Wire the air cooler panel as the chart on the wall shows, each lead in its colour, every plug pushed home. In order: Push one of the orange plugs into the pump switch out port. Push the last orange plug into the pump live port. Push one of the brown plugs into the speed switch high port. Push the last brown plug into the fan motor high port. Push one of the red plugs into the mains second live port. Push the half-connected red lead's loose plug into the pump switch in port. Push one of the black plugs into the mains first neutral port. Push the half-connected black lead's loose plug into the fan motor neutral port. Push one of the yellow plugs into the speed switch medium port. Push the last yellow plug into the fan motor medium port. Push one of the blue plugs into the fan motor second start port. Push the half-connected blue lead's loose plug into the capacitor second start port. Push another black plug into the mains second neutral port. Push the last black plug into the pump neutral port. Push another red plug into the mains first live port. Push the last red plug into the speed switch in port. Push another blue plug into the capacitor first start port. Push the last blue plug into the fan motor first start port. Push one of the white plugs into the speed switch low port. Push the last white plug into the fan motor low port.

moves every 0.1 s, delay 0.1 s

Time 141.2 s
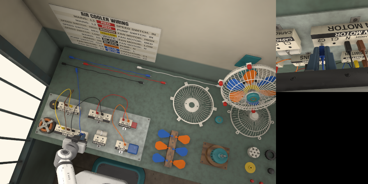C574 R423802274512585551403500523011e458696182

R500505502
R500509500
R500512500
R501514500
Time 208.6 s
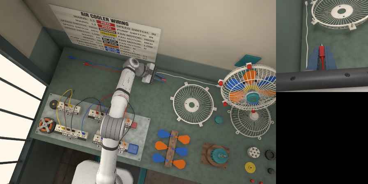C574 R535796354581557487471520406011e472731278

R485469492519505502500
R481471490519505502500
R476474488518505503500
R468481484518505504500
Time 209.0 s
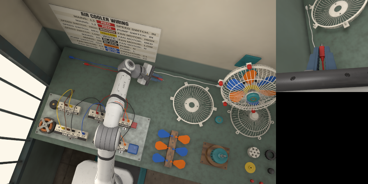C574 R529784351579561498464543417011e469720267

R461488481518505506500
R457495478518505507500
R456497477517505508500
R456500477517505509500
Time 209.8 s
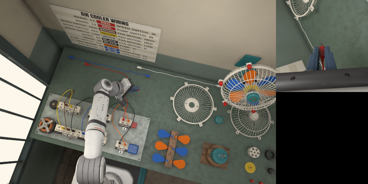C574 R495779333566572521443566452011e458702237

R459500479515505512500
R459500479515505512500
R459499480514505512500
R459500480514505513500
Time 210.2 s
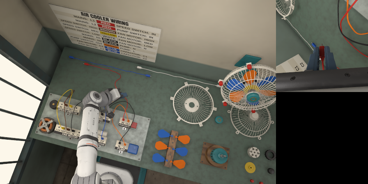C574 R479779324556576532429564471011e456698223

R460500480513505514500
R461500479513505514500
R460499480512504514500
R460500480511504515500
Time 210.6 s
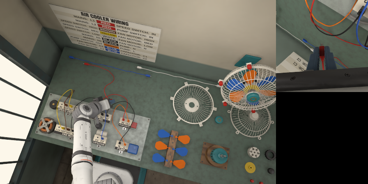C574 R463779316544578543417554488011e456696209

R460500480511504516500
R460500480510504517500
R460499480509504518500
R461500480508503518500
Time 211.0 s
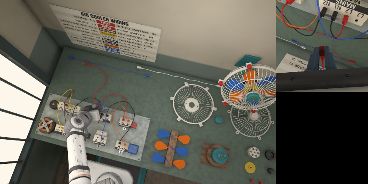C574 R447779307529580553406534500011e460696198

R462502481507504518500
R469510485504506516500
R478520491500509515500
R489531496496512513500
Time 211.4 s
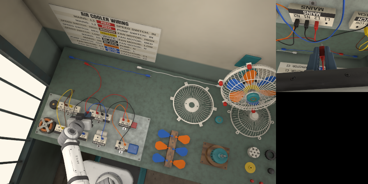C574 R434781300516580558401514508011e464697191

R496535500495513510500
R500533501497509506500
R501527501
R501515500
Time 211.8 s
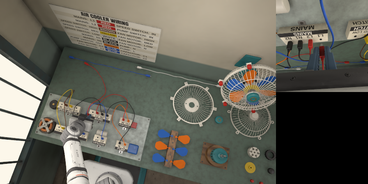C574 R431795300512585552403500524011e460696199

R500506500
hold
hold
R501506501
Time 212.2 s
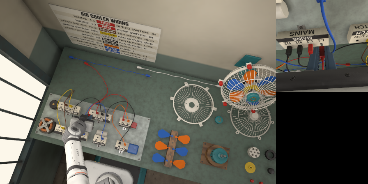C574 R431798300512585552403500523011e459696201

R503511503
R504511506
R503507509
R503503511
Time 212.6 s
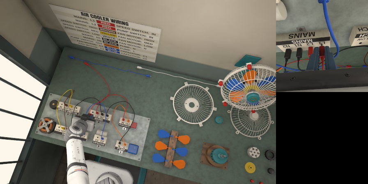C574 R432801301512585552403500523011e458696203

R503502512
R503501509
R501502505
R501505502
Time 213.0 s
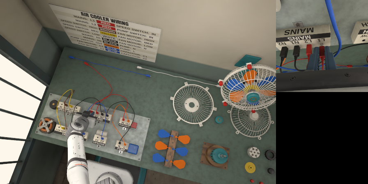C574 R433802305512585552403500523011e456696207

R500509501
R500512500
R500514500
R500514500
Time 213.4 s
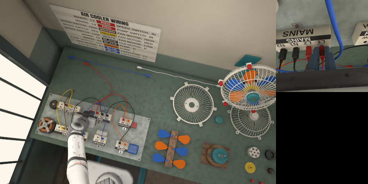C574 R433804306513584553403500523011e455696209

hold
hold
R500505499
R500501499
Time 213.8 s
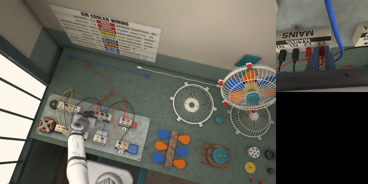C574 R433805306513584553403500523011e455696210

R500499499
R500498499
hold
hold
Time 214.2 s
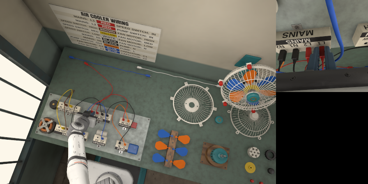C574 R433805306512585552403500523011e455696209

R500498499500500500510
R500498499500500500507
hold
hold
R500498499500500500503
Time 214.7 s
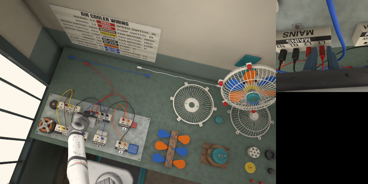C574 R433804306512585552403500523019e455696209

R498486493
R496473486500501501500
R496465485501504504500
R497466489501507509500
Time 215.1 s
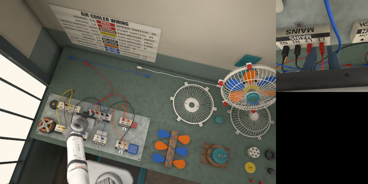C574 R432799303512585552403499524022e458696204

R499469494502510512500
R500470498503512514500
R500473502502512515500
R500477507501513515500
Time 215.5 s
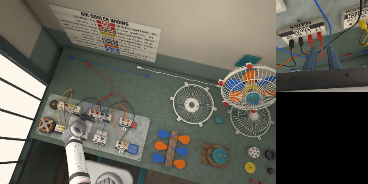C574 R432786300506584553408484536022e463697192

R499485516499513514500
R498493525497514513500
R498499530495514513500
R499501530495514513500
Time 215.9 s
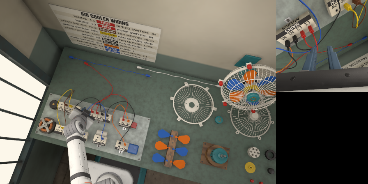C574 R431779304499585552419469550022e461696193

R499500530495513513500
R498500530496513514500
R498500530496512514500
R499500530496512514500
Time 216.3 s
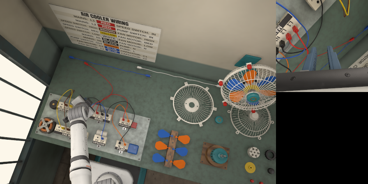C574 R430779318492589546440459568022e457696206

R499500531497512515500
R498500531497512515500
R498500531497512515500
R498500532497512516500
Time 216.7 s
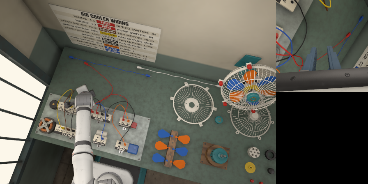C574 R429779330481588543462453580022e455697218

R498500532497511516500
R498499532498511516500
R498500532498511516500
R499500532498511516500
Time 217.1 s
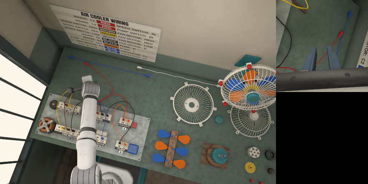C574 R428779343469585543486451586022e455700231

R498500532498510517500
R498500533498510517500
R498502533498509517500
R498505532498509517500
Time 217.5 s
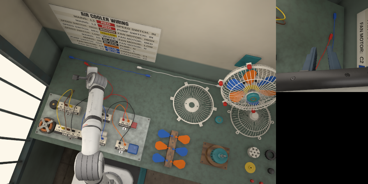C574 R427779356456578545510454588022e456704242

R498511530497509517500
R499516527495509517500
R499521523494509516500
R499524519494509516500
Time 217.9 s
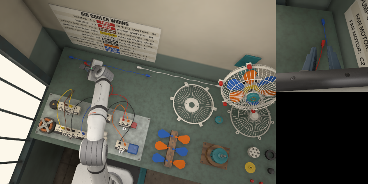C574 R426782367446570547529462588022e458710254

R498527515493509516500
R498528514493509516500
R497529512493509516500
R496529510493508515500
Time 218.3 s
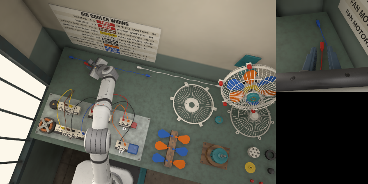C574 R425794376436560548549483586022e460717264

R495528508494507512500
R495524506496505508500
R496514502
hold
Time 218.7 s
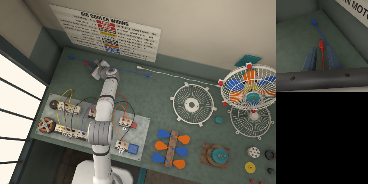C574 R423805379432553550558499581022e461723272

R500500500500500500500
R500500500
R498501501499499500496
R491502504500497500500
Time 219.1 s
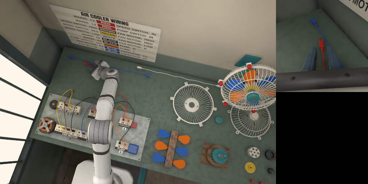C574 R423806380431553550559500581022e461724273

R484505509500494500500
R482508511500493500500
R485509510500494500500
R489509507
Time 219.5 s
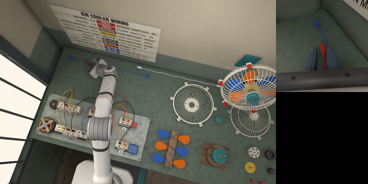C574 R418808382428553545553500585018e459728277

R492509504
R496509502
R499508501
hold
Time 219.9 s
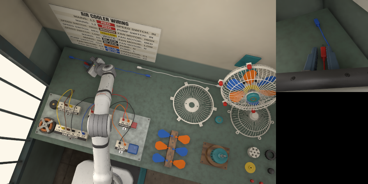C574 R414812384427553543551500586018e458732280

hold
hold
R500501500500500500482
hold
hold
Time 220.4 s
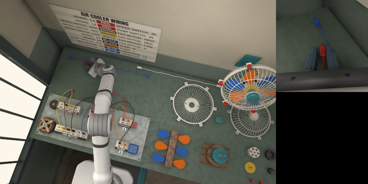C574 R414813385427553543551500586018e458733281

R501501500
hold
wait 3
R501486500500499498500
R500471500501498497500
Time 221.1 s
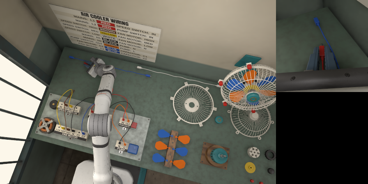C574 R414813384427553543551500586011e458733281

R499460498505495493500
R498463496508492488500
R497465493508490485500
R495466488508490484500
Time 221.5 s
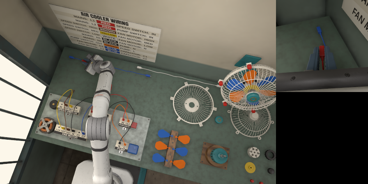C574 R414800384429557542545490589011e457727276

R493468484508490484500
R492470482507490484500
R492472480506490484500
R490475477506489484500
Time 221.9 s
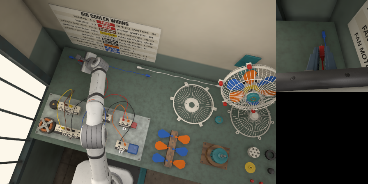C574 R412787378437567540528472592011e454719267

R489482473505489484500
R487489470504489483500
R487495468503489483500
R486498467502488483500
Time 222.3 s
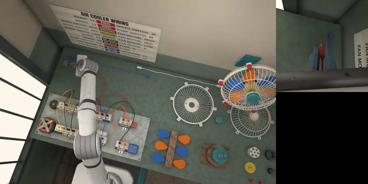C574 R408780368448577537506460592011e451712257

R486500467502488484500
R486500468503488484500
R487500468503488484500
R487499469503488484500
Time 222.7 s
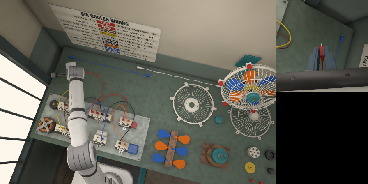C574 R402779354461586533481458589011e447707248

R487500469503488485500
R487499469504488485500
R488500469504487485500
R488500470504487485500
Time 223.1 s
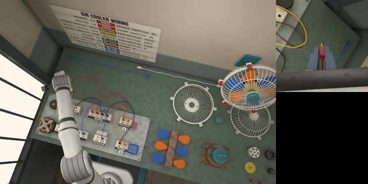C574 R398779342475591532457460581011e444703239

R488500471505486486500
R487500471505486486500
R488500471505486486500
R488500471505487486500
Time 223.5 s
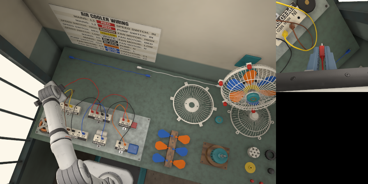C574 R393779330488593536435465568011e443701230

R488500472506486487500
R488499472506486488500
R489500472506485488500
R490502474506485487500
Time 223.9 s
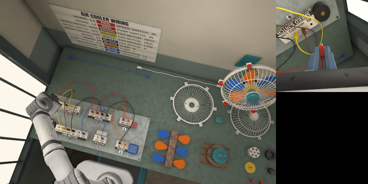C574 R388779318497591542418474550011e443699222

R492512482504487486500
R496522491503488485500
R499530498502490485500
R500532500502491486500
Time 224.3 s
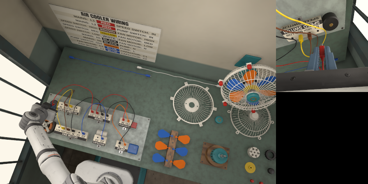C574 R385783310506587548406488532011e442699220

R500531501502494491500
R500527501
R501516500
hold
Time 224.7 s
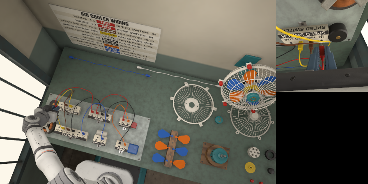C574 R385796311513585552403501523011e436701224

hold
R500499500
hold
hold
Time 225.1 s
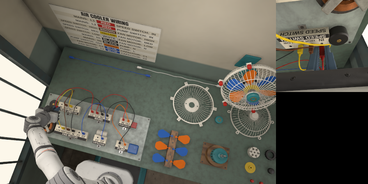C574 R385797311513585552403500523011e436701225

R501506502
R502512504
R502512507
R503507509
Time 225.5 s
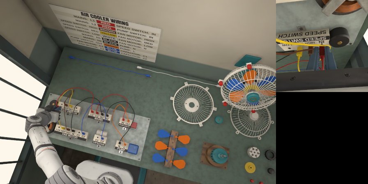C574 R386800312512585552403500523011e435701226

R506503510
R508501511
R507500513
R505500513
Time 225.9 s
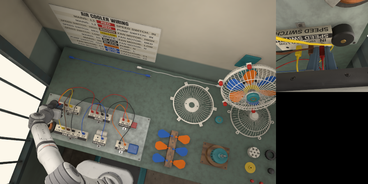C574 R388801316512585552403500523011e434702228

R500500509
R496500504
R495499498
R497500494
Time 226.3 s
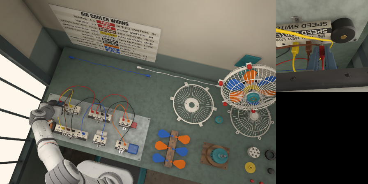C574 R388802319513585552403500523011e433703230

R499500494
R499502496
R499506498
R500509499
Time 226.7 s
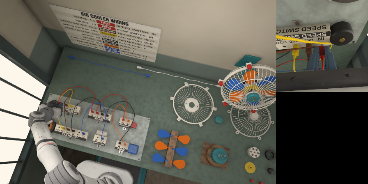C574 R387802317512585552403500523011e433703230

R500513499
R500514500
R500513500
hold
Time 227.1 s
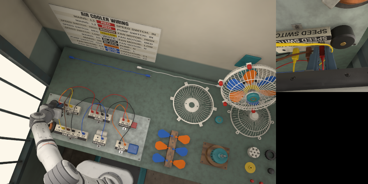C574 R387804317513584553403500523011e432703230

hold
R500505500
R500501500
R500499500
R500498500
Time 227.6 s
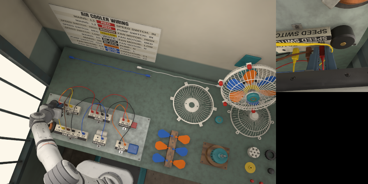C574 R387804317513584552403500523011e432703230

hold
hold
R500498500500500500510
R500498500500500500507
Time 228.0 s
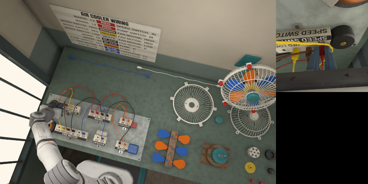C574 R387804317512585551403500523011e433703230

hold
hold
R499492495500500500504
R497478488
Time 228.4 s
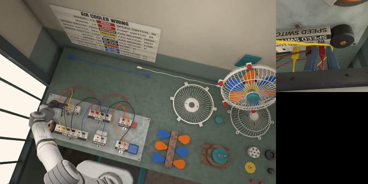C574 R387804317512585551403500523018e433703230

R496466484500502503500
R497462486499506508500
R498463492498509512500
R499464497497511514500
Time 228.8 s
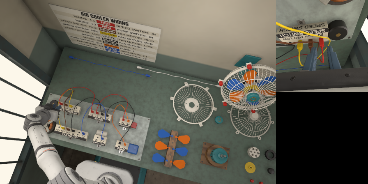C574 R386792312510586551404496526022e438700223

R501470504497513515500
R504479514496514514500
R505489523495515513500
R506495529494515512500
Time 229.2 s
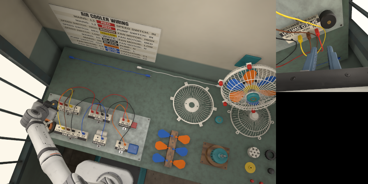C574 R386780313501589546412479543022e443698220

R507499531493515512500
R508500531493514512500
R507500532494514513500
R507500532494514513500
